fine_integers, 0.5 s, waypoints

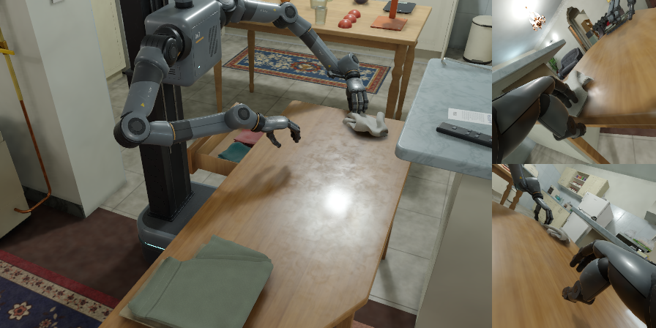R 467 -99 791, 32 26 -91, 72 56 42, 44, tips 17 17 124, 26 77 124, 6 77 125, -15 77 121. L 633 327 730, 19 -36 -91, -45 80 -40, 44, tips 17 -16 124, 26 -77 125, 6 -77 124, -15 -77 121. Base. Camera 872 -1447 1657, -32 76 -57, 93 37 -1
46696,-9870,79150,12696,26134,5743,4388,1655,1667,12361,2629,7704,12439,560,7705,12458,-1525,7673,12118,63298,32699,73018,-7530,28858,-6114,4430,1691,-1625,12365,2628,-7696,12464,560,-7714,12445,-1530,-7725,12093,0,0,0

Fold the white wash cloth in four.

46694,-9871,79144,12696,26135,5742,4411,1662,1643,12361,2612,7719,12439,560,7711,12454,-1508,7689,12119,63290,32717,72360,-7565,28822,-6150,4462,1705,-1677,12366,2610,-7710,12463,560,-7719,12441,-1513,-7743,12095,5,0,3
